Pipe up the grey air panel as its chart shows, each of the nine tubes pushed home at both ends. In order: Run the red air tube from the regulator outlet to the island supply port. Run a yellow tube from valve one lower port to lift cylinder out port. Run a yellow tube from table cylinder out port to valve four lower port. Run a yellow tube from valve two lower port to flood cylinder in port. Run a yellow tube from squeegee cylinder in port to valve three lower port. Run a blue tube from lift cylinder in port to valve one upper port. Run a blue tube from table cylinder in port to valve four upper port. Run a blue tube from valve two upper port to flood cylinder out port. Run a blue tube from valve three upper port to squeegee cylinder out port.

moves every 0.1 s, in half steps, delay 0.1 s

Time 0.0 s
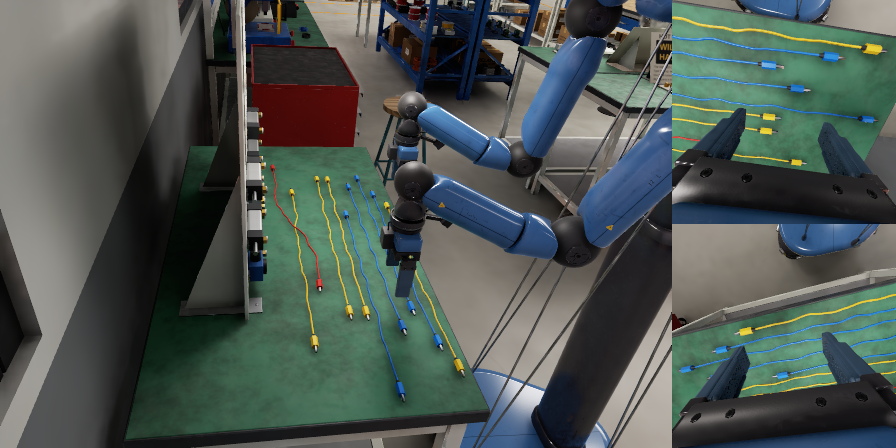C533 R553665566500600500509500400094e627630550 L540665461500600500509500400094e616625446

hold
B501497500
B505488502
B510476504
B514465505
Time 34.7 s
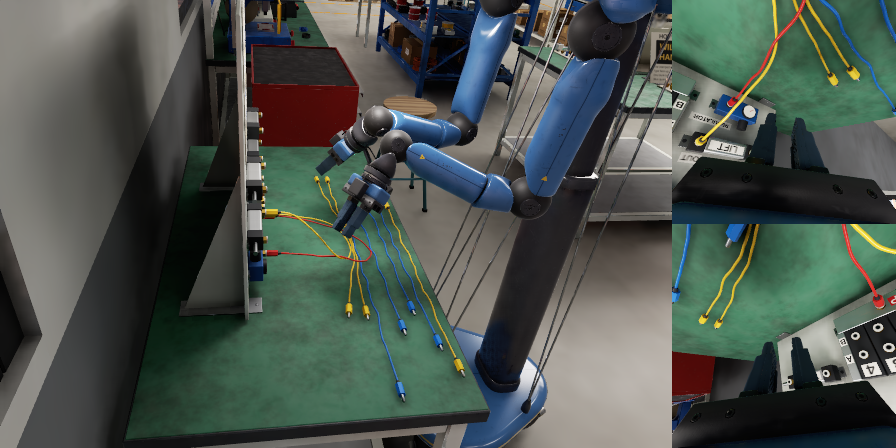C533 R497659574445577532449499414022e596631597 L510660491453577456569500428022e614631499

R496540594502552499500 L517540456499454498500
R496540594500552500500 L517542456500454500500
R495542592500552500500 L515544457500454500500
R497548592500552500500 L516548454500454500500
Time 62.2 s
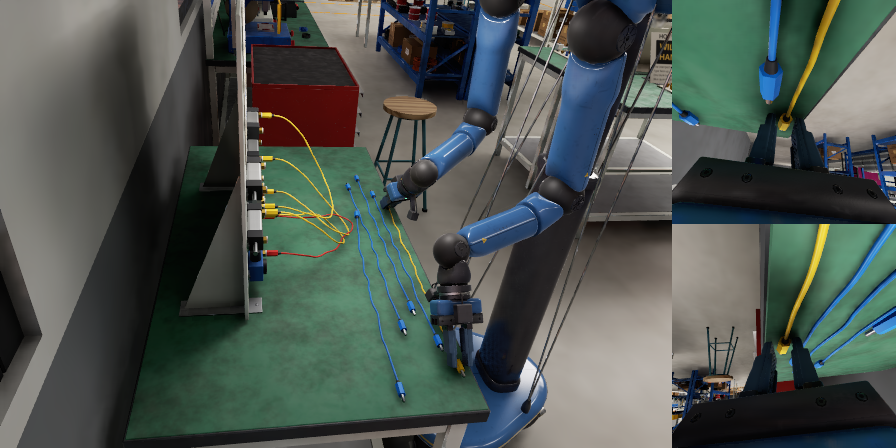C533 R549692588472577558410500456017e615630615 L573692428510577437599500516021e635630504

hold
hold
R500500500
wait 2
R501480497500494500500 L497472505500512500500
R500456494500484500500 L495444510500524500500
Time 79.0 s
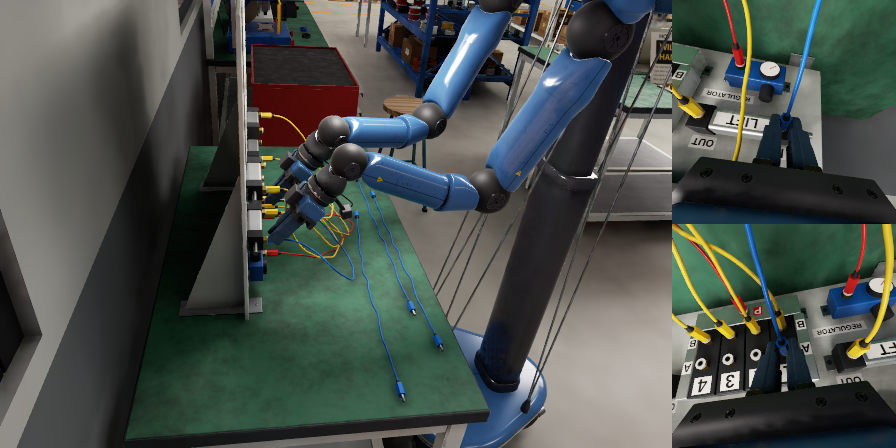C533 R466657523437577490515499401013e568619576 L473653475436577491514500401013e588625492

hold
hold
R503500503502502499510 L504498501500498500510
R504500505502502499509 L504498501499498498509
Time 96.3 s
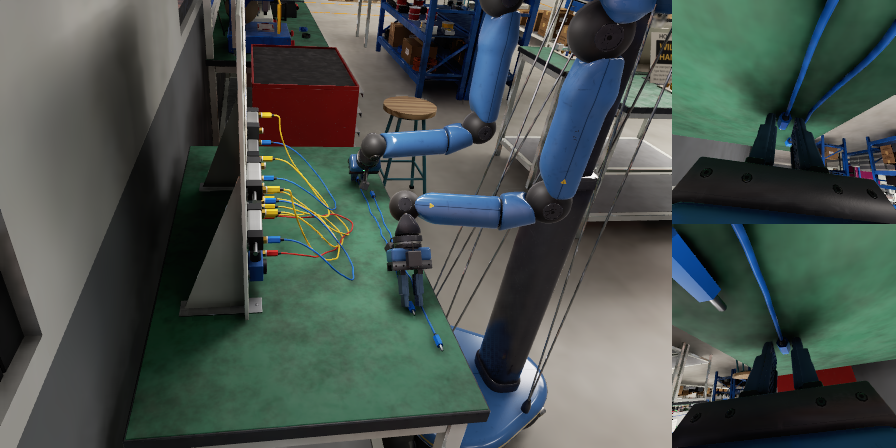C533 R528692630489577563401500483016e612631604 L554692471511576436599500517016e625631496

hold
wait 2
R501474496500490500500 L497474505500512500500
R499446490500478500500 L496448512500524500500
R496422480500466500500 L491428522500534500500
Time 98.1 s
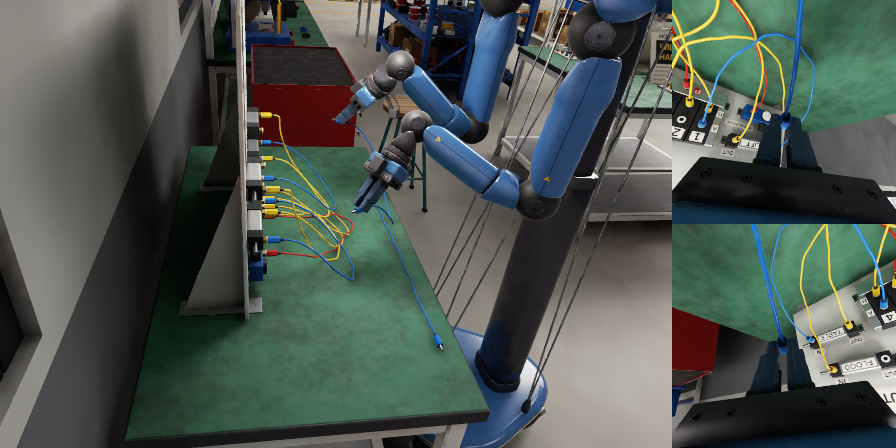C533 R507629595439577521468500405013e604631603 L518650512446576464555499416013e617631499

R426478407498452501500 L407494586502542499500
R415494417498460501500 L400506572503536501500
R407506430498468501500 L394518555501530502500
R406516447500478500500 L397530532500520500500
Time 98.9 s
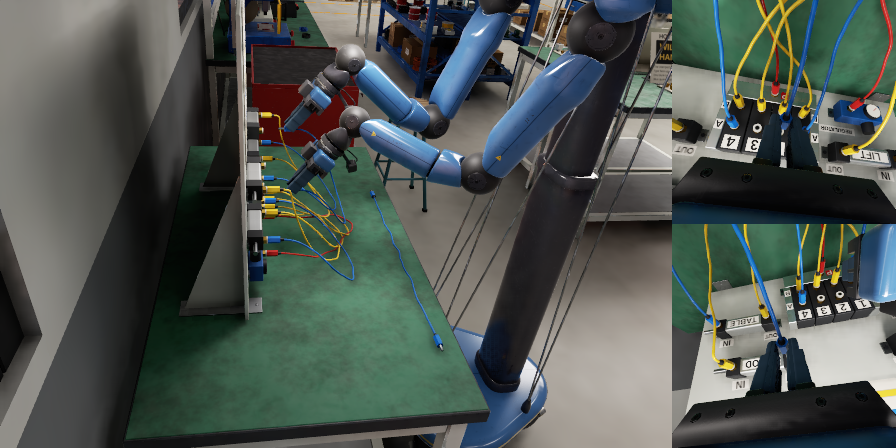C533 R472627566437577490515500401013e573625593 L477656535437577490515499401013e587623511

hold
R503500501 L503500497500500500500
hold
hold
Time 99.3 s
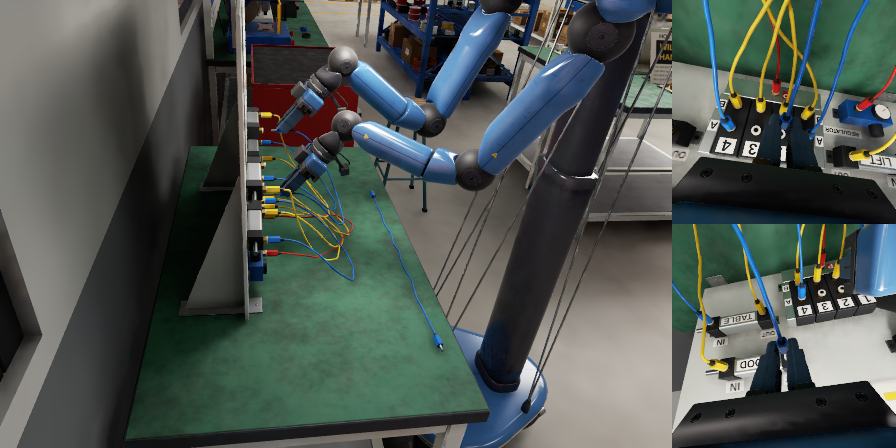C533 R469627565436577490515500401013e571624592 L474657535437577490515500401013e585622511

L500500500
hold
R498500501
hold
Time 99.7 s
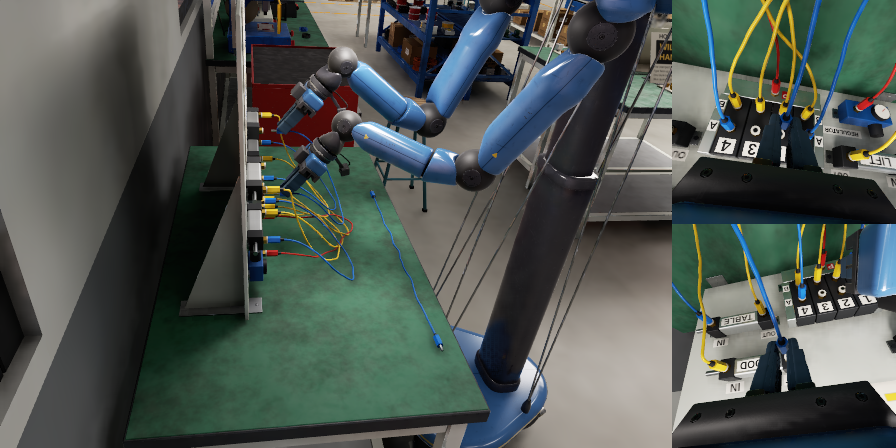C533 R469628565436577490515500401013e571624592 L474657535437577490515500401013e585622511

hold
hold
R493500498 L489498497
R484498495 L475496496501502502500
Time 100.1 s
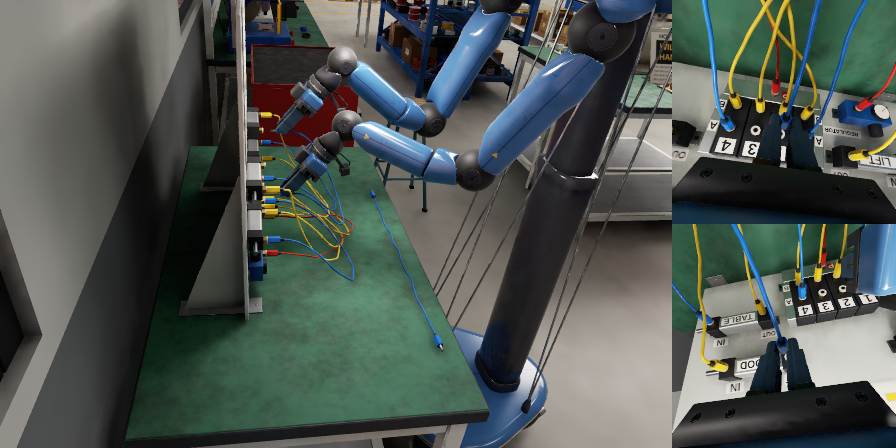C533 R469628565436577490515500401013e571624592 L474657535437577490515500401013e585622511

R480498496 L473496494
R480500496 L477498495
R480500496 L482500496
R480498498 L482498498
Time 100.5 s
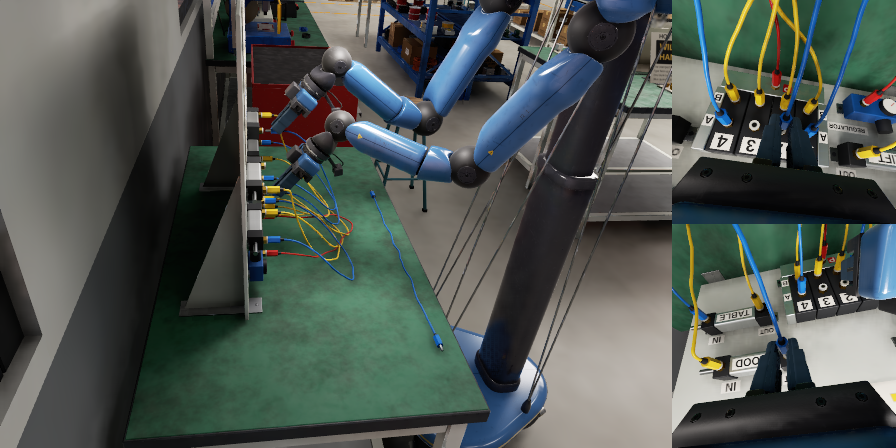C533 R465627565436577490515500401013e568622591 L469657534436576491514500401013e581620512

R480498498 L480498498
R474500498 L475498496
R472500499 L471498495
R472500499 L471498495
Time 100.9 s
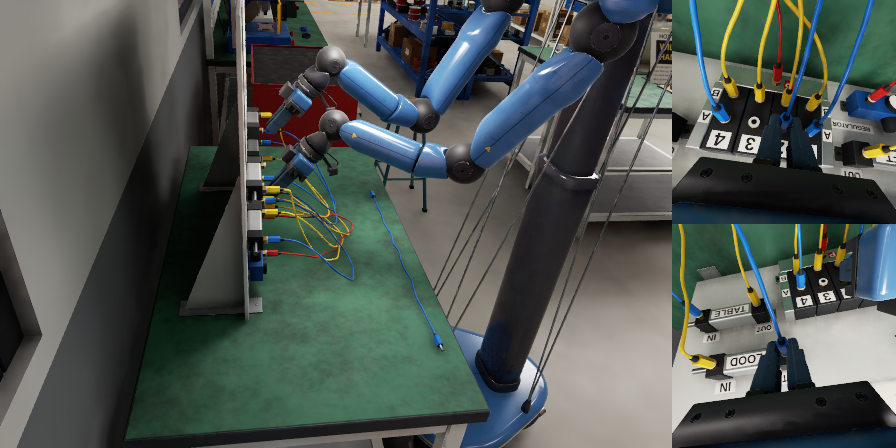C533 R461628564437577490515500401013e565621590 L466657533437577491514500401013e577618512

R470500498 L471500495
R472500499 L471500495
R477500499
hold
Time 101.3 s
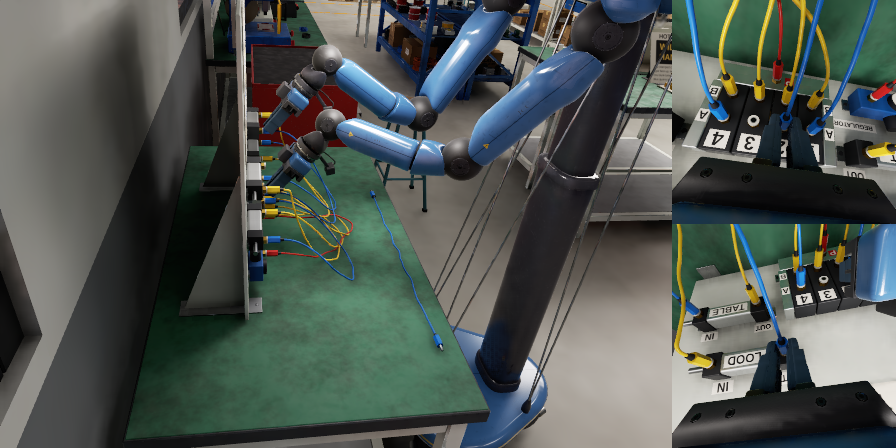C533 R460627564438578490515500401013e563619590 L464657533438578491514500401013e575617513

hold
R487500500 L487498498
R497500503 L496498499
R503500501 L500498500
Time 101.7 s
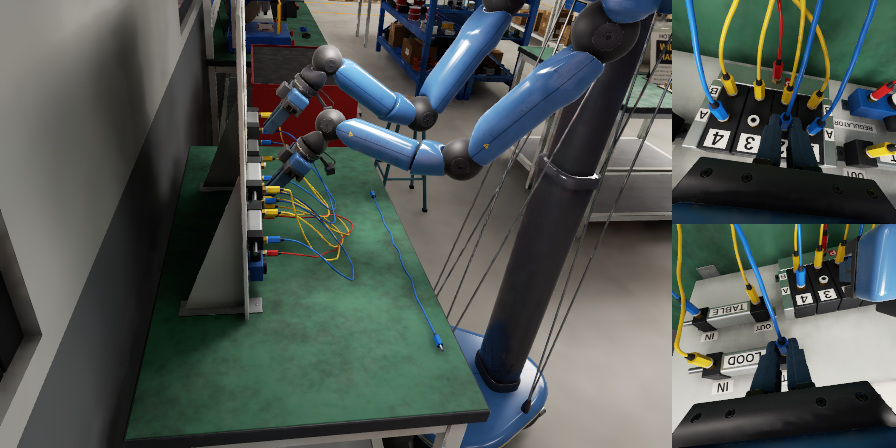C533 R460627564438578490515500401013e563620590 L464657533437577491514500401013e575617513

R505500503 L502498499
L502498499
hold
hold
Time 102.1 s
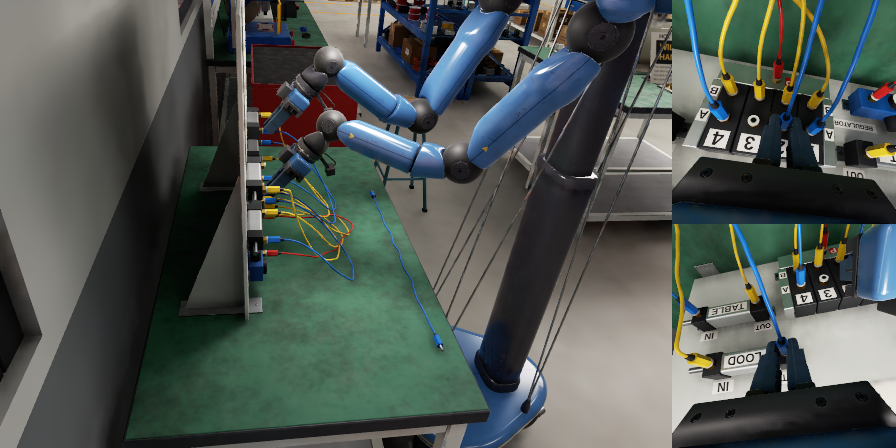C533 R460628564436576490515499401013e565621591 L464657533436577491514500401013e577618512

R503498503502500499510 L502498499500498500510
R505498503502500499509 L504498499500498500509
hold
hold
L503498501
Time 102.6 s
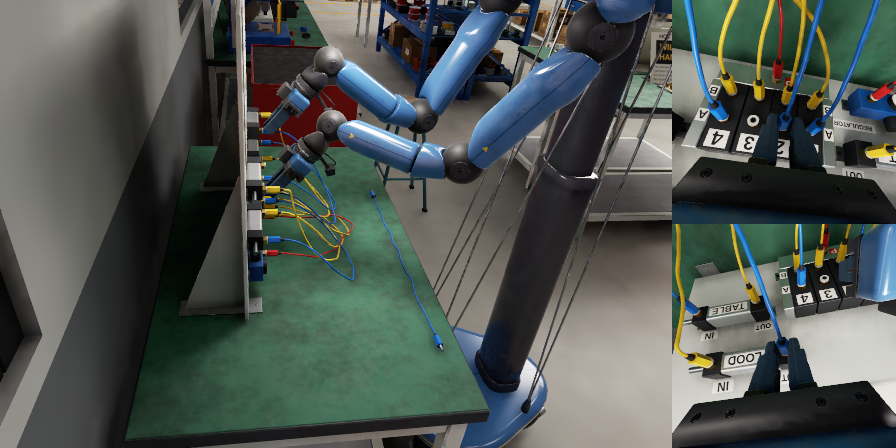C533 R460628564437577490515500401023e565621591 L464657533436577491515500401022e577618512

R502500499
R509494501 L511492503
R524484502 L531478504
R548476505 L555468507
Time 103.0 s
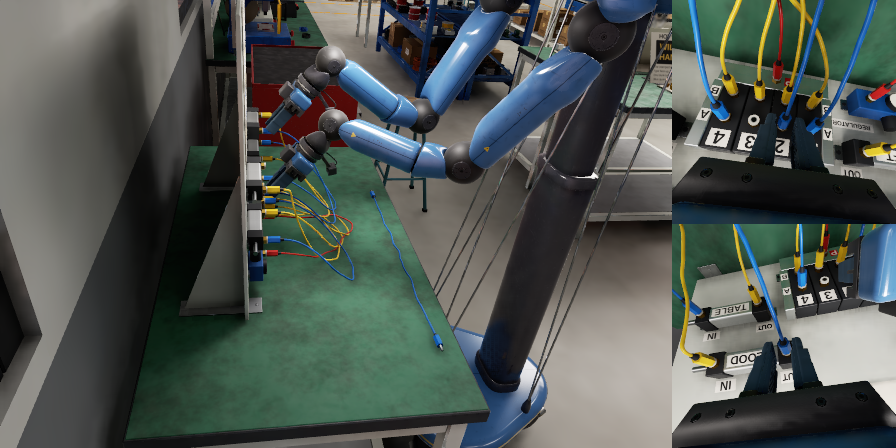C533 R462627564436577491515500401022e566621591 L466656533436577491515500401022e578619512

R571474510 L580462511
R587482513500502500500 L592466509
R594496515 L589476508500498500500
R592514518500510500500 L585490490500490500500
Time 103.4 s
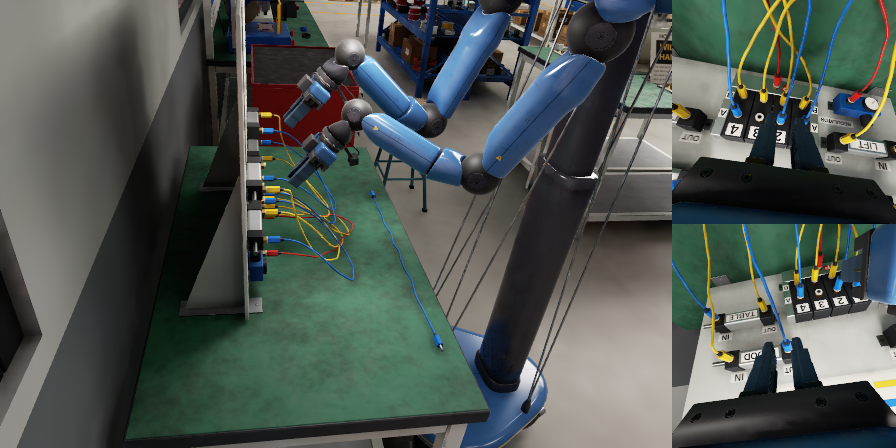C533 R476622566436577491515500401022e574625592 L481649535436576491515500401022e590625510

R589534521500522500500 L586504467500480500500
R584548524499532498500 L588516443499470498500
R581554528499538498500 L589522426499462498500
R575556530502542499500 L588526416500458500500
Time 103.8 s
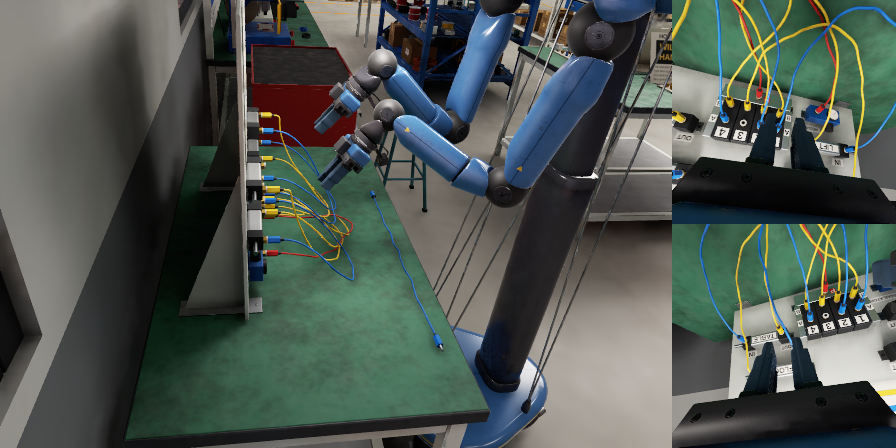C533 R495629571436577500500500400022e593630597 L501649529438577482528500404022e605629505

R567558530502544499500 L583530409500454500500
R561558530500546500500 L580532406500452500500
R558558529500546500500 L575532403498452501500
R556558528500544500500 L573534402497452499500
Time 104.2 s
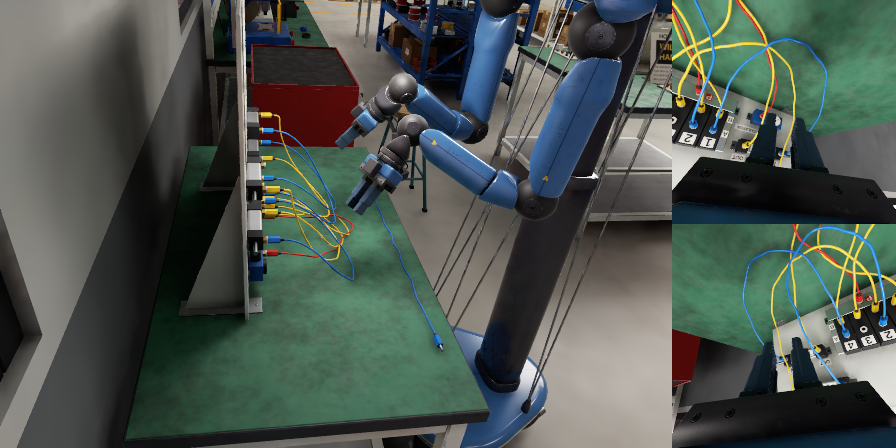C533 R511641578439577521467500406022e607631604 L520655510447577463558501419022e620631498

R551558527500544500500 L573534402499452498500
R551558527499544498500 L572534400500452500500
R551558527499544498500 L572536400500452500500
R550558530500544500500 L571538402499452498500
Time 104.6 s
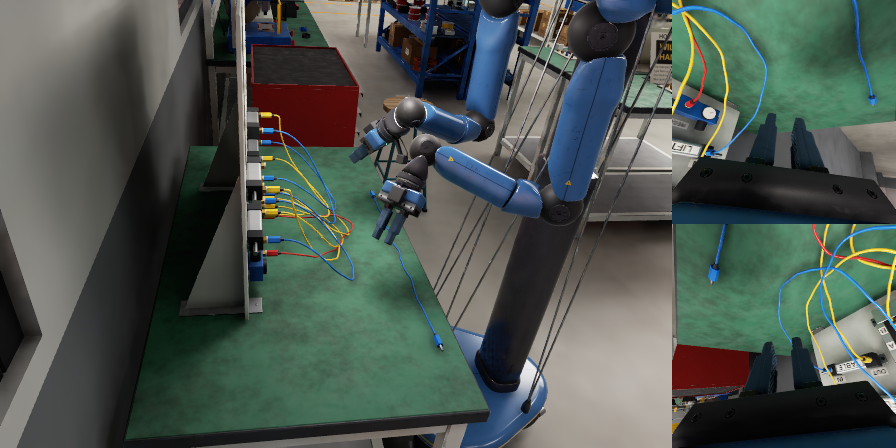C533 R522654584450577541437500422022e612631608 L536662488464577447583501444022e632631493

R548560530500544500500 L569540403497450499500
R546564531499544498500 L567544404498450501500
R542566532499544498500 L563546405500452500500
R536566532500542500500 L559550411499454498500
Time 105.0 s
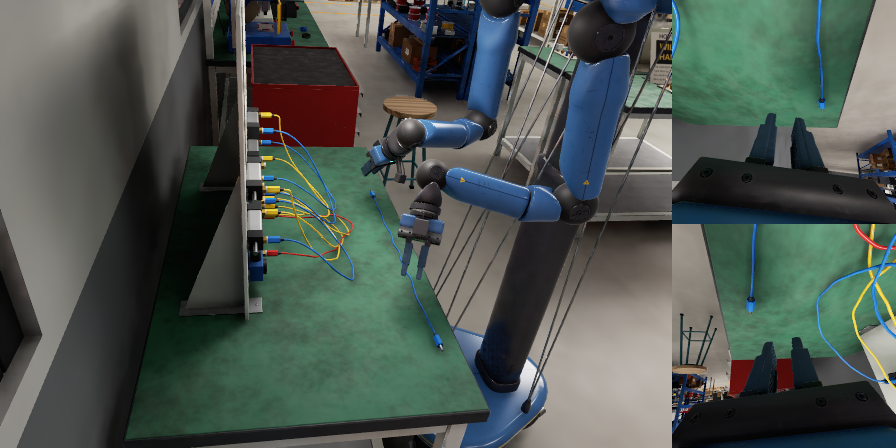C533 R533668591467576555415500448022e614631610 L551671467485577438598501478022e639630495

R529562530500538500500 L551552420500458500500
R521554525500528500500 L537548435498466501500
R511544520500520500500 L521542455498476501500
R502528512500512500500 L511530475500484500500
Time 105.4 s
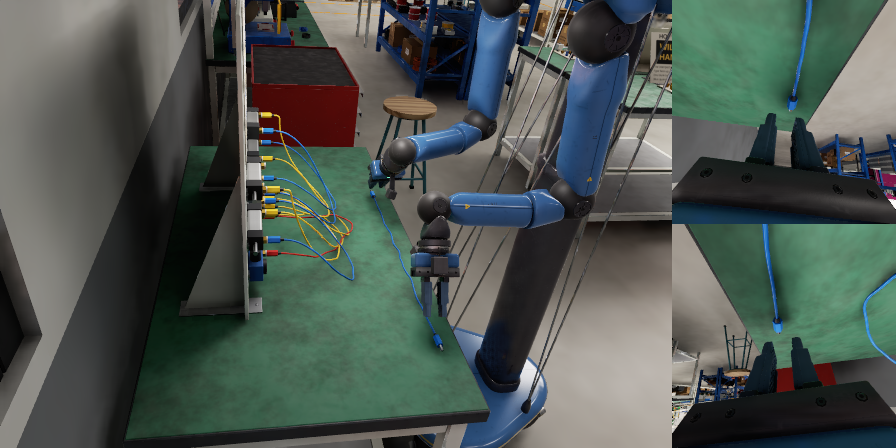C533 R540682598483576562404500474022e613631609 L562682450505577436600500509022e638630499

R499512504
L499502498
hold
hold
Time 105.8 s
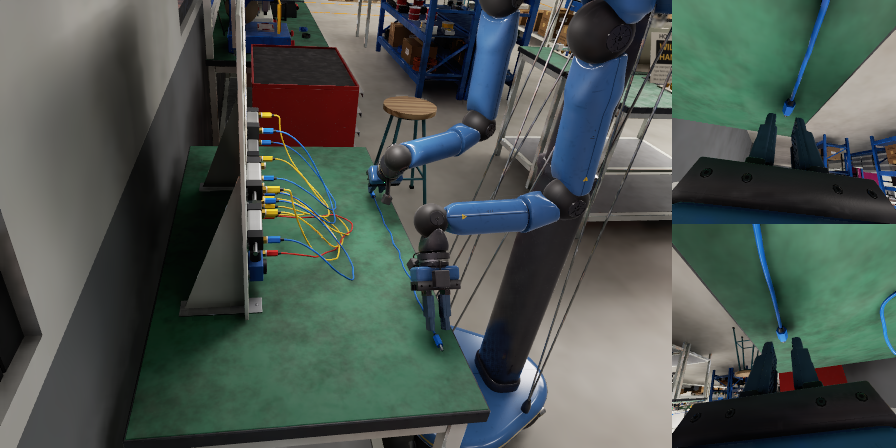C533 R540686599487576563402500479022e613631608 L564686447510577437599500516022e636630499

hold
R500498500
hold
R500498500
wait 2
R499514511498500501500 L504502505499500498500
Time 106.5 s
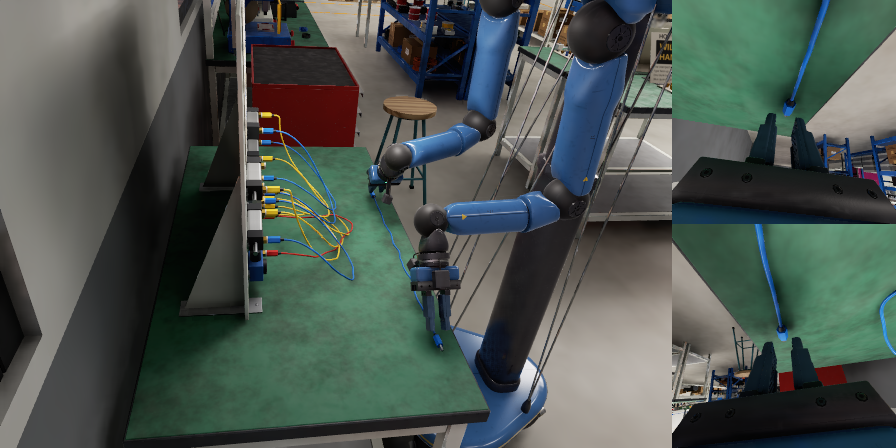C533 R540686599486576563402500479022e613631608 L564686447510577437599500516022e636630499

R499528522 L507504508
R499528522 L507512502
R499522515 L504520492
R498514507 L502522487
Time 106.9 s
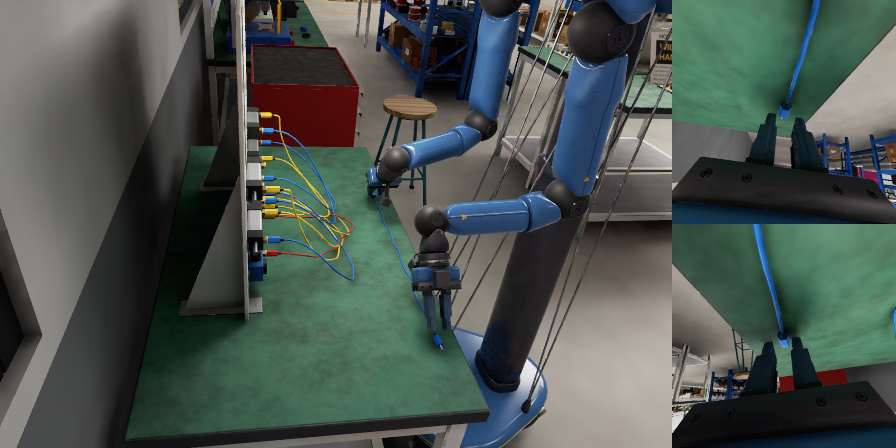C533 R540690603486577563402500479022e614631609 L565688447510577437599500516022e636630499

R498506501 L501520489
R499502498 L500514494
L499508498
hold
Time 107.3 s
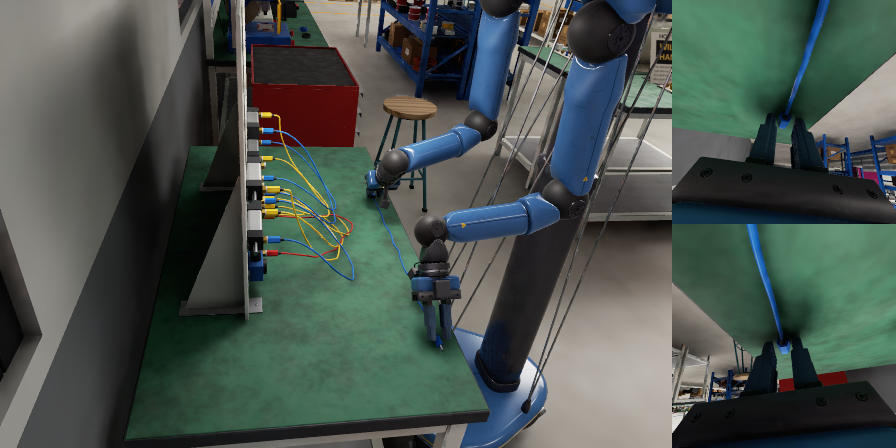C533 R539692603486577563402500479022e614631608 L565692445511577437599500516022e635630500

hold
R501500502500500500478 L500500500500500500478
L500500500
hold
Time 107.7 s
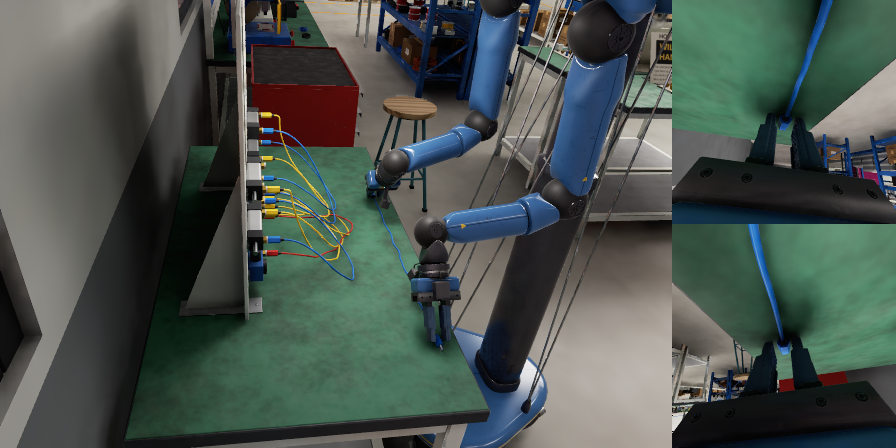C533 R540692604486577563402500479022e614631609 L565692445510577437599500516022e635630500

hold
hold
hold
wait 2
R501476496500492500500 L499472504500512500500
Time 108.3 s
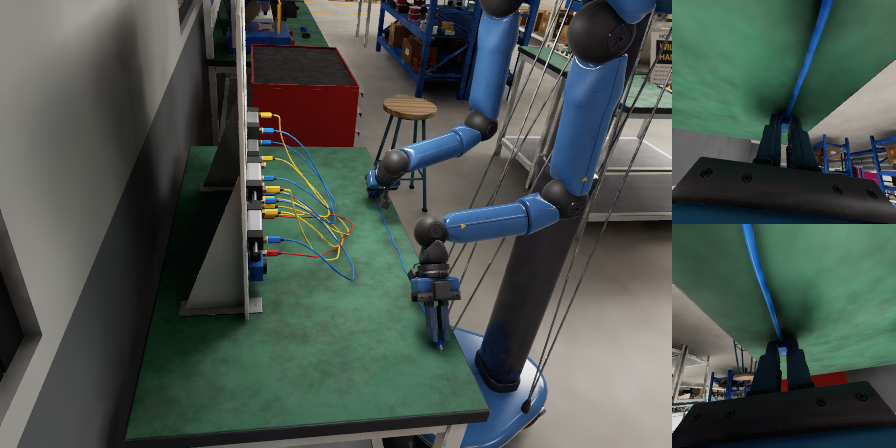C533 R540692604486577563402500479013e614631609 L565692445510577437599500516013e635630500

R499454490500482500500 L496442512500524500500
R497438486500472500500 L489418523500534500500
R491426480500464500500 L479404532500542500500
R482422472500458500500 L468396542500548500500
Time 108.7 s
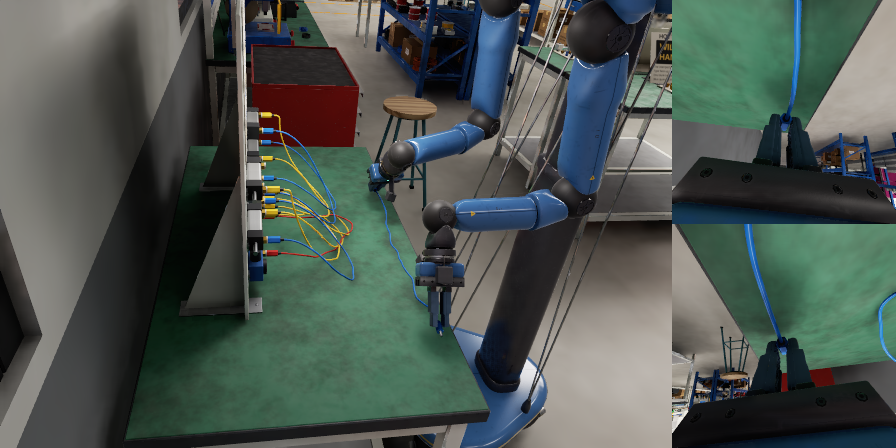C533 R539684601478577560406500466013e618630611 L563681448500577436600500499013e642629500

R473426465500456500500 L457396548498548501500
R465432459502456499500 L447400556500546500500
R459438453502454499500 L440406560500544500500
R451446447500454500500 L437410563500544500500
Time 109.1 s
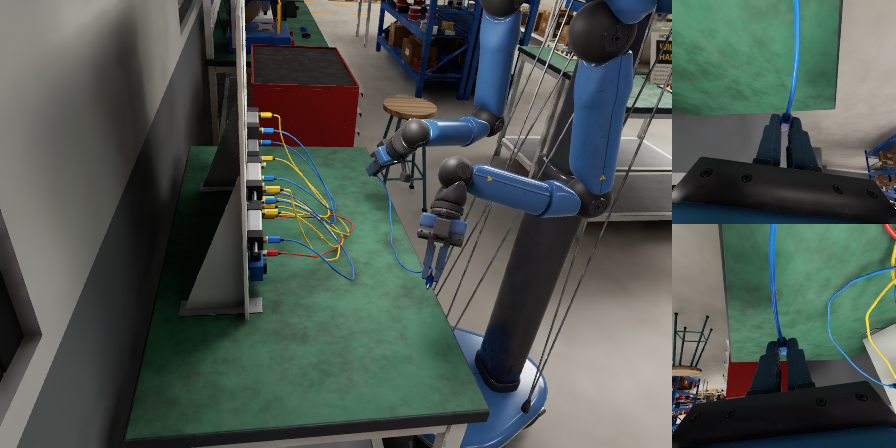C533 R534667594460577550422500437013e620630614 L555658459477576440593500464013e647628498

R447452444498454501500 L434414567500544500500
R446458440499454503500 L429418572500544500500
R444460439501456502500 L424424576502544499500
R439464436500456500500 L421432579502544499500
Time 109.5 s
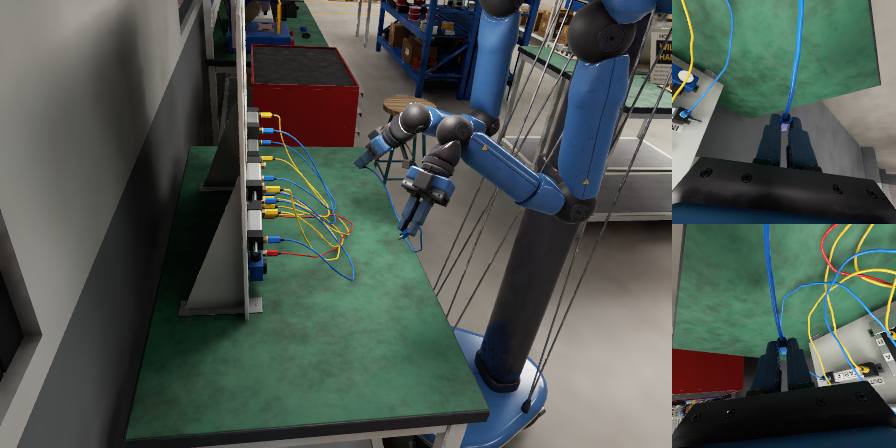C533 R523656581445577533449500414013e615631611 L540639473459576450576499435013e636630495

R435468431500454500500 L419440584500544500500
R431476426500454500500 L415454587500542500500
R428482423498456501500 L414466588502542499500
R423492427498460501500 L409478587502540499500
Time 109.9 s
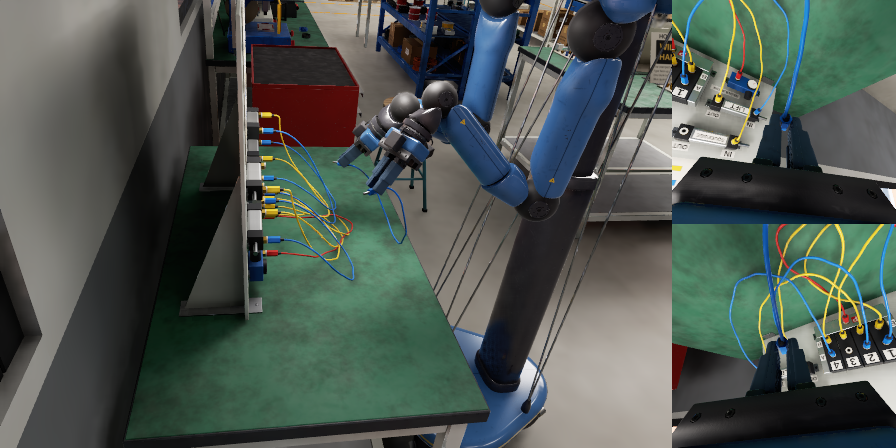C533 R509649566437577513481500402013e606631603 L523626492445577466551499414013e616631498

R416502433500466500500 L406490584501536502500
R412514445500472500500 L398500572501532502500
R411524456498480501500 L391508558503528501500
R418530469498488501500 L392514536502520499500
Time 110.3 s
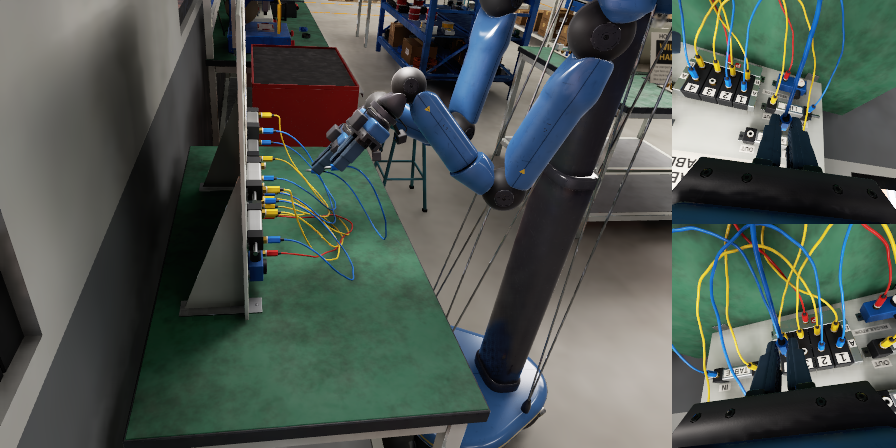C533 R490650551436577495508500400013e592630594 L502624509438577483526499403013e598628503

R427530478500492500500 L401518519500512500500
R446526489 L422518507501506502500
R464518493 L447514499
R484510497 L473508496501502502500
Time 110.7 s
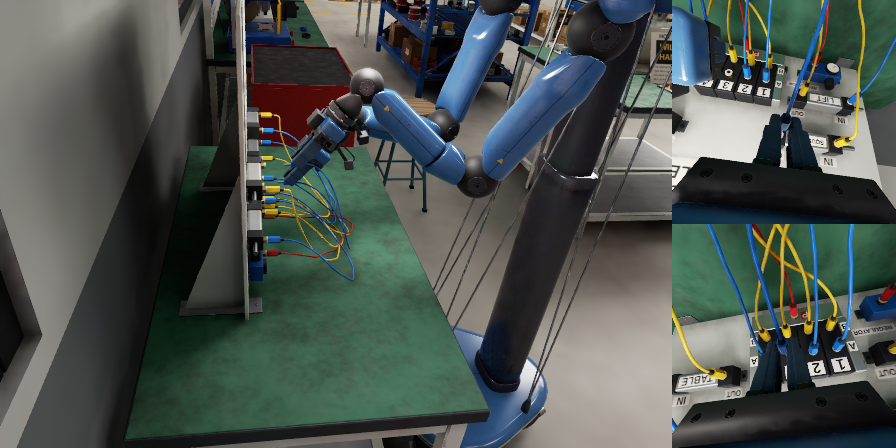C533 R474656545437577491515500401013e580627589 L480627515437577490515499401013e584623506

R498502501
hold
hold
hold
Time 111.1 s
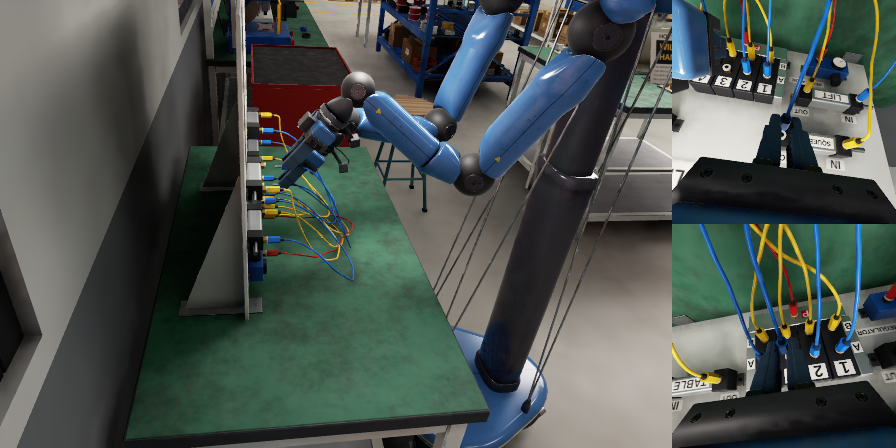C533 R472657545436577491514500401013e578626588 L477628514436577491514499401013e582622505

L499500498
hold
R500502500
hold
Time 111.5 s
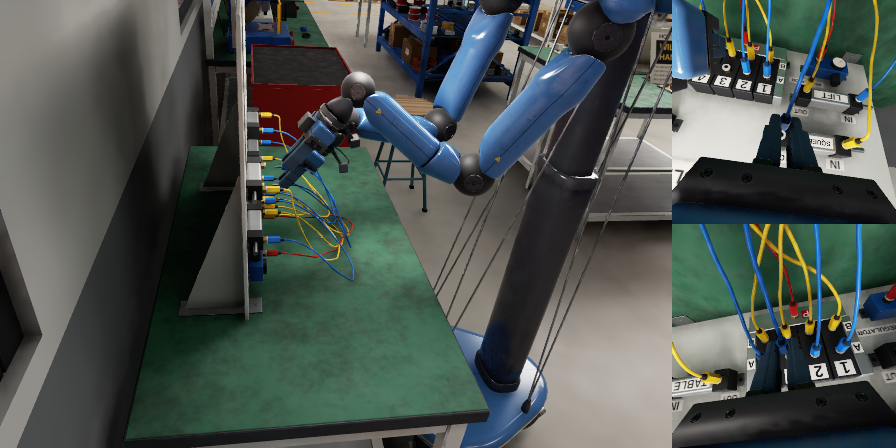C533 R472657545436577491514500401013e578626588 L477628514436577490514499401013e582622505

L500498500
hold
R500498500
hold
R495498497 L495498497
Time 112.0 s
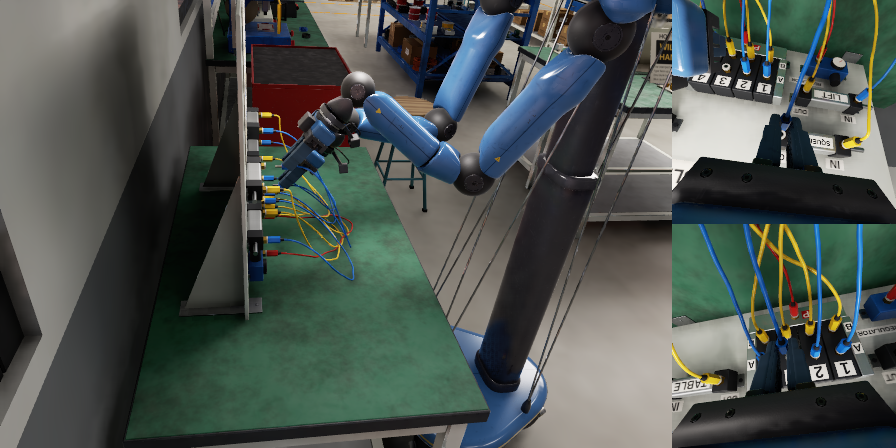C533 R472657545436577491514500401013e578626588 L476628514436577490514499401013e582622505

R485498494500498500500 L487496494502498499500
R479498494 L480496492
R477498495 L479500494
R480498496 L480500496
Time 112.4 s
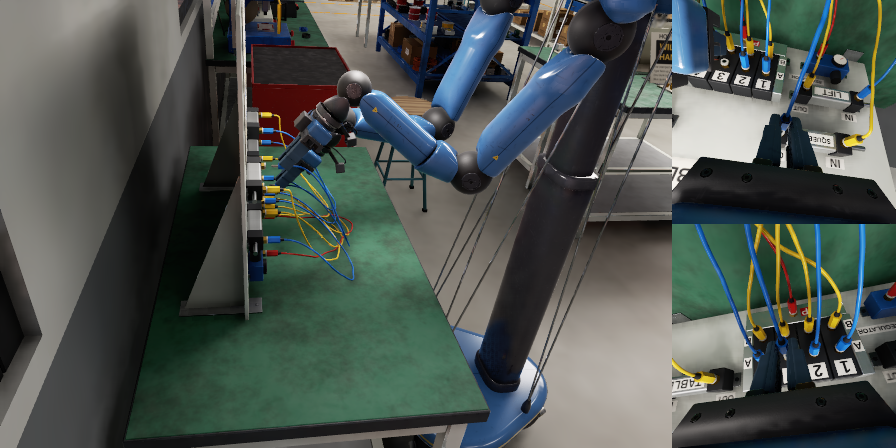C533 R469657544437577490515500401013e576625587 L474628513437577490515500401013e580621505

R482500498 L480498498
R480498498 L480498498
R477498499 L477500495
R472498499 L475500494
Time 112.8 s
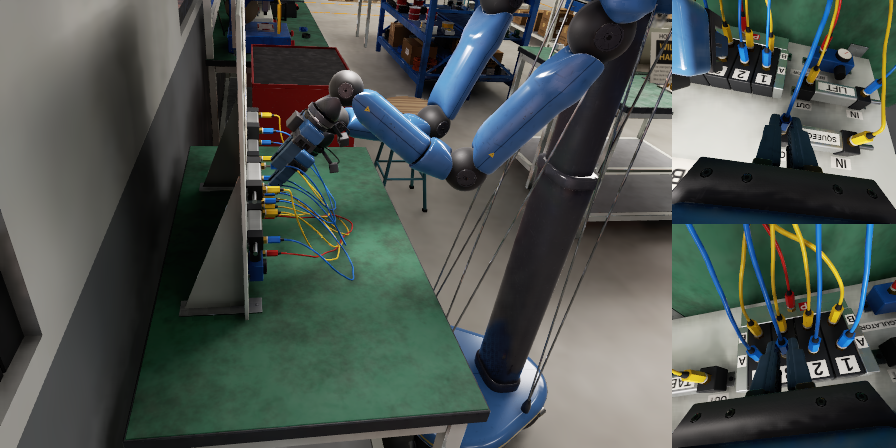C533 R465657543437577490516500401013e572623586 L470628513437577491515500401013e577619505

R472498497 L473500494
R470498498 L472500492
R470500498 L470500493
R474500498 L475500494
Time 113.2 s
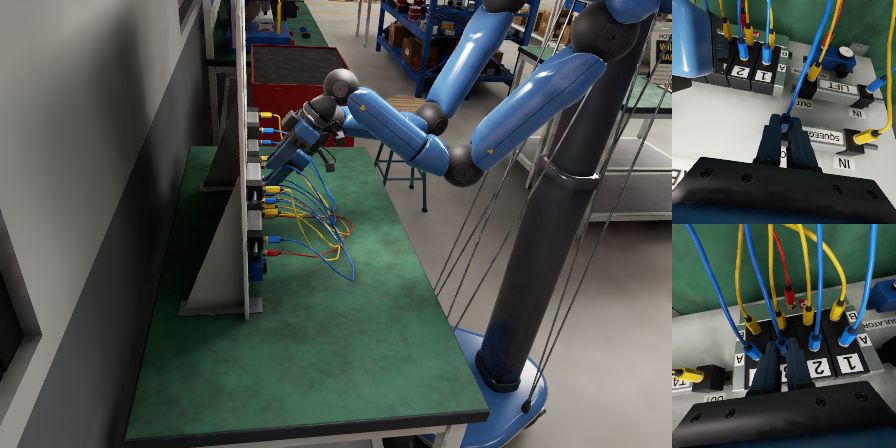C533 R463657543438578490515500401013e569621584 L468628512438578491515500401013e574617505

hold
hold
R485498501 L488500496
R496498501 L497500497
